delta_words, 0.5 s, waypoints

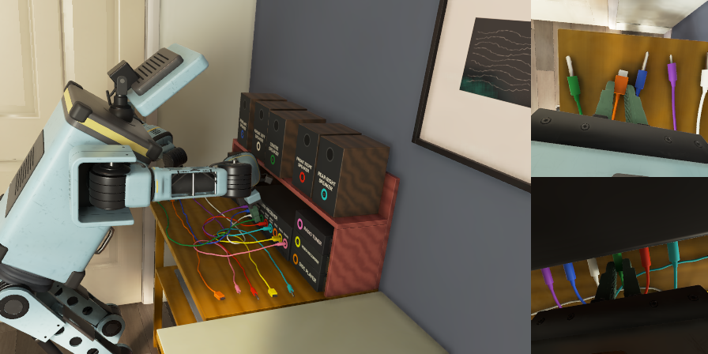R 33 717 1607, 33 93 16, 42 0 -91, 12. L -307 762 1831, -8 93 37, 97 -1 23, 17. Base. Camera 1537, 3 33 94, 100 -9 0

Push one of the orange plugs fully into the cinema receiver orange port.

R right 10 up 1 away 3 tipaway 1 tipright 1 close 11 L right 2 down 2 away 1 tipaway 0 close 17 B500500500
